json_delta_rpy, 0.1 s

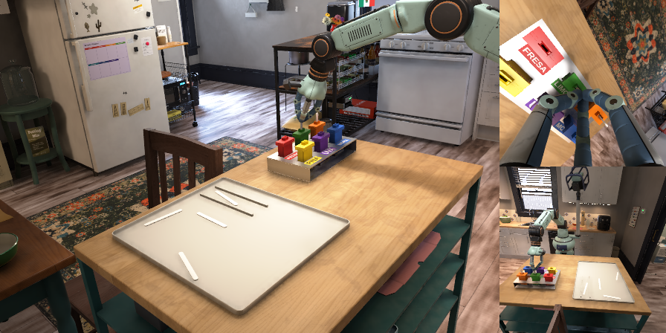R 761 -7 151, 39 -2 -92, 43 -88 20, 0, tips 0 -8 147, 6 3 147, -5 4 147. Base. Camera -38 1077 574, 64 -66 -40, -74 -67 -6

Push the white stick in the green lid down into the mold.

{"arm": {"position": {"x": -2.6, "y": 0.0, "z": 3.4}, "rotation": {"roll": 0.1, "pitch": -1.3, "yaw": 0.8}, "grip": 0.11, "thumb": {"thumb_x": 0.0, "thumb_y": -5.4, "thumb_z": 0.1}, "index": {"index_x": 4.9, "index_y": 3.0, "index_z": 1.0}, "middle": {"middle_x": -6.2, "middle_y": 4.0, "middle_z": 0.9}}}
